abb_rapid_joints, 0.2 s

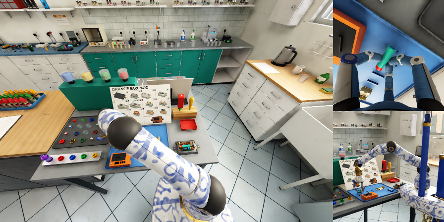R joints -63 51 -22 78 25 59 33, 401 421 29, -10 0 -100, 100 0 -10, 10, tips 0 -23 133, 6 5 133, -6 6 132. Torso joints 593. Base. Camera 19 144 717, 68 -6 -73, -9 -100 0
MoveAbsJ [-62.7,51.1,-22.5,78.2,25.3,59.4,33.5], vmax, fine, tool0;
g_MoveTo 10.4;
Set_thumb [0.0,-23.3,133.1];
Set_index [5.6,5.4,133.0];
Set_middle [-6.5,5.6,132.1];
Set_torso [592.9];
Set_base [0.0,0.0,0.0];

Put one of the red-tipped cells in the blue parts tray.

MoveAbsJ [-62.5,51.3,-22.3,78.7,25.5,58.4,33.1], vmax, fine, tool0;
g_MoveTo 0.0;
Set_thumb [0.0,-15.3,129.1];
Set_index [0.5,-1.6,127.9];
Set_middle [-0.6,0.0,127.0];
Set_base [-0.1,0.1,0.0];
